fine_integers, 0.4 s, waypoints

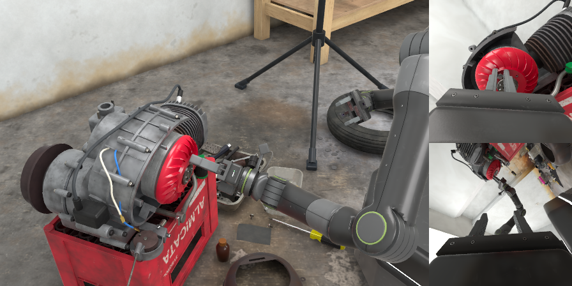R 456 -37 315, -21 95 23, -67 3 -74, 58. L 418 572 443, 85 49 19, 46 -51 -73, 13. Camera -333 1043 1117, 67 -47 -58, -60 -80 -4
45636,-3652,31519,-13405,3341,7843,5829,41778,57213,44276,-15263,2450,-14664,1299

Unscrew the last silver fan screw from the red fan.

45636,-3629,31517,-13397,3336,7845,5829,41333,57791,44525,-17157,-4390,-20740,826
